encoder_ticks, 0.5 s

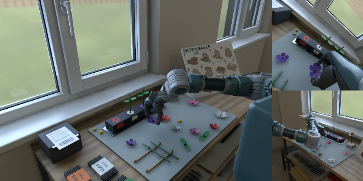R joints 70 31 -75 109 42 -81 62, 549 13 872, 0 0 -100, 98 22 0, 26, tips 15 18 124, 15 75 125, 7 44 66, -10 41 59, -21 40 54. Torso joints 619. Base. Camera -43 375 1329, 82 -40 -42, -45 -89 -3
2845,2401,1192,3290,2530,1123,2753,26,15,18,124,15,75,125,7,44,66,-10,41,59,-21,40,54,619,0,0,2048

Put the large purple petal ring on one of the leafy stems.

2960,2371,1247,3116,2675,1143,2581,11,15,24,123,15,69,125,7,44,66,-10,41,60,-21,40,55,618,0,0,2048
